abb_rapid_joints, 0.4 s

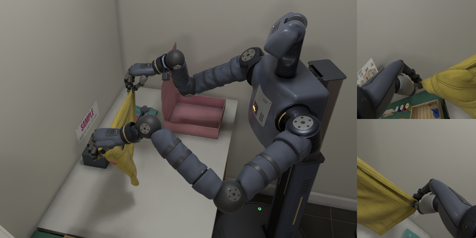R joints 52 25 -25 121 7 -108 37, 584 -221 411, 41 -11 -91, 88 -22 42, 0, tips 16 39 125, 22 53 127, 8 51 126, -13 47 122, -28 49 109. L joints 75 29 -53 86 41 -64 33, 726 119 411, 41 -11 -91, -88 23 -42, 0, tips 17 -39 124, 22 -53 126, 8 -50 126, -13 -47 122, -28 -49 109. Torso joints 729. Base. Camera 639 1026 1264, -15 -76 -63, -98 19 0
T_ROB_R: MoveAbsJ [52.0,24.7,-24.6,121.4,7.3,-108.1,37.2], vmax, fine, tool0;
T_ROB_R: g_MoveTo 0.0;
T_ROB_R: Set_thumb [16.2,38.7,124.9];
T_ROB_R: Set_index [22.4,53.2,126.5];
T_ROB_R: Set_middle [8.5,51.1,126.2];
T_ROB_R: Set_ring [-12.5,47.3,121.9];
T_ROB_R: Set_little [-27.9,48.8,109.4];
T_ROB_L: MoveAbsJ [75.3,29.3,-53.0,85.7,40.7,-64.2,32.5], vmax, fine, tool0;
T_ROB_L: g_MoveTo 0.0;
T_ROB_L: Set_thumb [16.9,-39.3,124.1];
T_ROB_L: Set_index [22.3,-52.8,126.3];
T_ROB_L: Set_middle [8.1,-50.5,125.5];
T_ROB_L: Set_ring [-12.6,-47.3,121.9];
T_ROB_L: Set_little [-28.1,-49.2,108.7];
Set_torso [728.6];
Set_base [0.0,0.0,0.0];

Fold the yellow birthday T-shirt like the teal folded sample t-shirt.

T_ROB_R: MoveAbsJ [52.6,24.7,-24.6,121.7,6.9,-108.2,37.1], vmax, fine, tool0;
T_ROB_R: Set_thumb [20.7,81.9,99.9];
T_ROB_R: Set_index [17.9,25.3,112.5];
T_ROB_R: Set_middle [4.6,37.8,119.0];
T_ROB_R: Set_ring [-12.5,47.2,121.9];
T_ROB_R: Set_little [-27.8,48.8,109.4];
T_ROB_L: MoveAbsJ [72.7,30.6,-52.4,88.9,36.8,-60.9,35.0], vmax, fine, tool0;
T_ROB_L: g_MoveTo 0.6;
T_ROB_L: Set_thumb [20.6,-78.8,101.1];
T_ROB_L: Set_index [18.7,-28.3,113.6];
T_ROB_L: Set_middle [4.8,-39.2,118.5];
T_ROB_L: Set_little [-28.0,-49.1,108.7];
Set_base [-0.2,0.0,0.0];
